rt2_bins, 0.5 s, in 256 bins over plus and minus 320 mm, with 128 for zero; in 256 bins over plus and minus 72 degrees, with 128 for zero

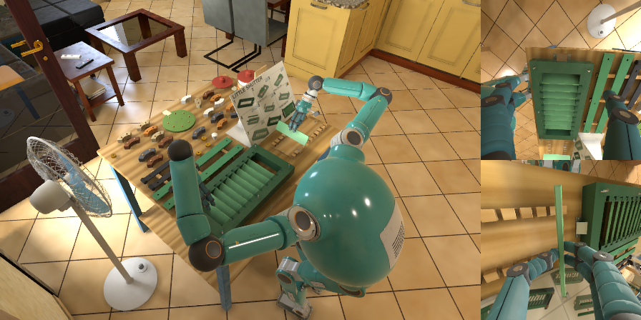R 368 -323 118, 9 49 -87, 9 86 50, 2, tips 0 -9 145, 12 9 146, -12 9 146. L 437 315 244, -2 -10 -99, 99 -11 -1, 126, tips 0 75 145, 12 -74 147, -12 -74 147. Base. Camera -60 744 1122, 39 -55 -74, -82 -57 0

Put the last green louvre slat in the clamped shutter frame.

0 133 173 125 155 124 126 255 128 128 128 128 128 128 128 128 128 128 128 128 128 128 128 0 128 128 128 128 128 128 128 128 128 128 128 128
